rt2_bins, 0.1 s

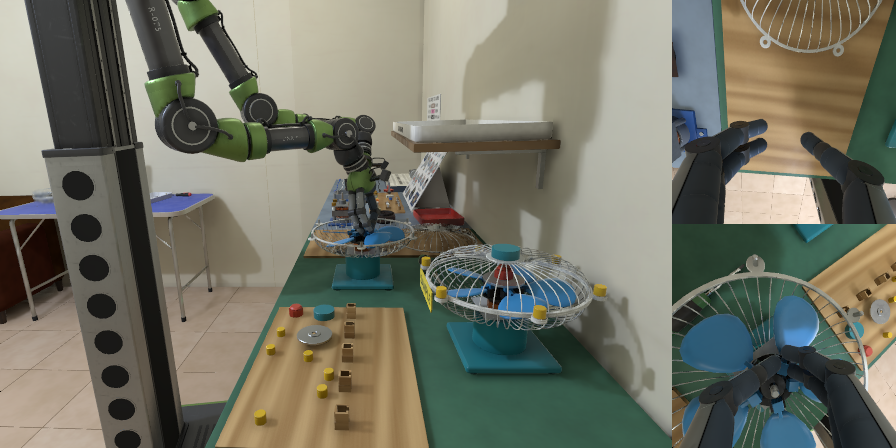R 508 -85 145, 6 -36 -93, -67 -70 23, 2, tips 0 -12 144, 12 6 146, -12 9 147. L 557 266 143, 0 0 -100, -18 -98 1, 36, tips 0 27 146, 12 -26 146, -12 -26 147. Base. Camera 335 -1019 407, 10 96 -25, 99 -11 -3

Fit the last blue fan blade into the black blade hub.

0 129 128 127 125 131 128 255 128 128 128 128 128 128 128 128 128 128 128 128 128 128 128 183 128 128 128 128 128 128 128 128 128 128 128 128
